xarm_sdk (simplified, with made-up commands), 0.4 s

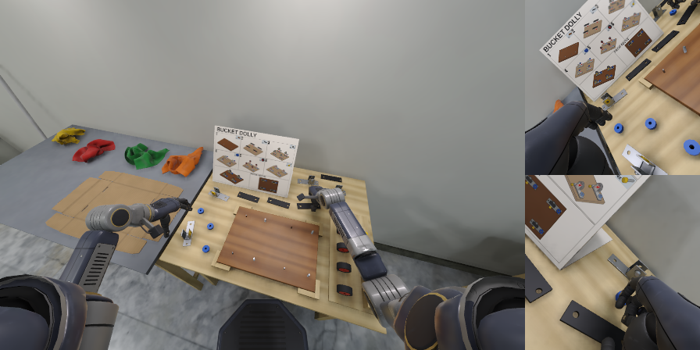R 571 -234 28, 0 0 -100, 100 -3 0, 26, tips 16 18 106, 16 76 107, 6 44 75, -10 40 66, -21 39 60. L 409 312 160, 0 0 -100, -91 43 0, 96, tips 15 12 123, 21 -106 124, 4 -106 125, -13 -107 122, -28 -104 102. Base. Head 0 49. Camera 111 1 758, 66 0 -75, 0 -100 0
right.set_servo_cartesian([571.3, -233.9, 28.4, -179.9, -0.1, 88.1])
right.set_gripper_position(232)
right.move_thumb(16.0, 18.4, 106.2)
right.move_index(16.3, 75.5, 107.2)
right.move_middle(6.1, 43.7, 74.7)
right.move_ring(-9.6, 40.0, 65.9)
right.move_little(-20.8, 39.1, 59.9)
left.set_servo_cartesian([409.3, 312.2, 159.7, 180.0, 0.2, -115.2])
left.set_gripper_position(850)
left.move_thumb(15.0, 12.0, 123.1)
left.move_index(21.1, -105.7, 124.2)
left.move_middle(4.0, -106.2, 125.3)
left.move_ring(-12.6, -106.9, 121.5)
left.move_little(-28.2, -104.4, 102.2)
base.move(0.0, 0.0, 0.0)
head.move(0.1, 48.7)

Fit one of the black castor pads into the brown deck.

right.set_servo_cartesian([569.4, -230.7, 2.3, -180.2, 0.0, 90.8])
right.set_gripper_position(230)
right.move_thumb(16.0, 19.2, 106.8)
right.move_index(15.9, 75.3, 107.3)
right.move_middle(6.1, 43.7, 74.8)
right.move_ring(-9.8, 39.9, 66.1)
right.move_little(-20.6, 39.1, 60.1)
left.set_servo_cartesian([409.3, 312.1, 159.7, 179.9, 0.2, -115.2])
base.move(-0.2, 0.0, 0.0)
head.move(0.0, 48.6)
